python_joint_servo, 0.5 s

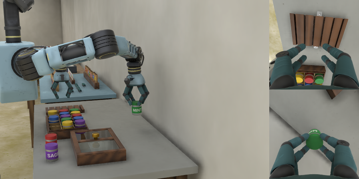R joints 109 30 -116 83 106 -75 -79, 547 -152 139, 5 -1 -100, -59 81 -4, 25, tips 19 -19 130, 19 22 130, -19 22 130, -19 -20 130. L joints 119 91 -124 133 -94 87 34, 339 329 106, 0 0 -100, 99 -14 0, 43, tips 19 29 131, 19 -30 131, -19 -29 131, -19 29 131. Torso joints 682. Base. Camera -191 -1530 502, 46 87 -19, 88 -47 -1
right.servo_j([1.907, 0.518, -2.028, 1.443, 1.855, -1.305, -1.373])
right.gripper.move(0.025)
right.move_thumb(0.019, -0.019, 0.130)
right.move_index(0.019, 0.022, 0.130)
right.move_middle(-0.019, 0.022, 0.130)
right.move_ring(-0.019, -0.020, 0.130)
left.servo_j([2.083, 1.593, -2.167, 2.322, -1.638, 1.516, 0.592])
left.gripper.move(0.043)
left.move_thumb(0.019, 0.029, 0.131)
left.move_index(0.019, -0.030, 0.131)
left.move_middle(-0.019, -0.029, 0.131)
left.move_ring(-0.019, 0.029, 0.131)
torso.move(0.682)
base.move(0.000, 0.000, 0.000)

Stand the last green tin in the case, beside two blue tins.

right.servo_j([1.994, 0.469, -1.973, 1.856, 1.839, -1.271, -1.185])
right.gripper.move(0.010)
right.move_thumb(0.018, -0.010, 0.127)
right.move_index(0.019, 0.004, 0.124)
right.move_middle(-0.019, 0.005, 0.124)
right.move_ring(-0.019, -0.003, 0.124)
left.servo_j([2.081, 1.592, -2.169, 2.321, -1.641, 1.512, 0.592])
torso.move(0.683)
